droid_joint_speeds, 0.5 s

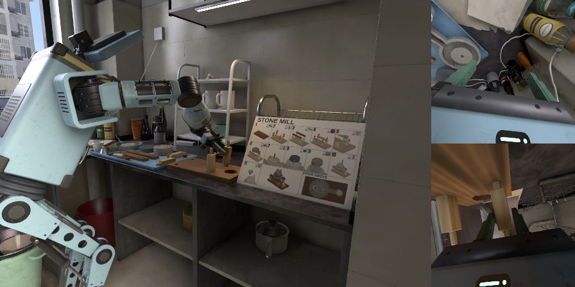R joints 127 27 -129 81 -117 100 -41, 598 -390 95, 10 -85 -52, 99 12 0, 37. L joints 131 89 -79 110 82 -92 -20, 462 529 280, 39 14 -91, 57 74 36, 110. Torso joints 372. Base. Camera -278 -1169 363, 71 68 -19, 70 -72 1

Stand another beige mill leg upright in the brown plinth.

[0.22, 0.07, 0.05, 0.13, 0.06, 0.13, -0.12, 0.66, 0.00, 0.00, 0.00, 0.00, 0.00, 0.00, 0.00, 0.00, 0.000, 0.000, 0.000, 0.000]
